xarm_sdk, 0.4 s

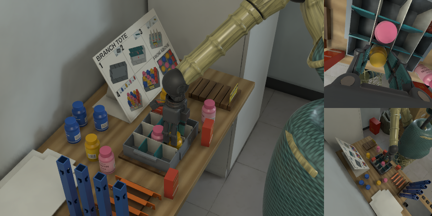R 456 285 105, 0 1 -100, 55 -83 -1, 48. Base. Camera -461 813 1187, 66 -34 -67, -47 -88 -1
arm.set_servo_cartesian([456.4, 285.0, 105.3, -179.4, -0.5, 33.5])
arm.set_gripper_position(364)
base.move(0.0, 0.0, 0.0)

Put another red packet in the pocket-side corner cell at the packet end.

arm.set_servo_cartesian([455.7, 261.1, 145.1, -179.4, -0.5, 35.9])
arm.set_gripper_position(433)
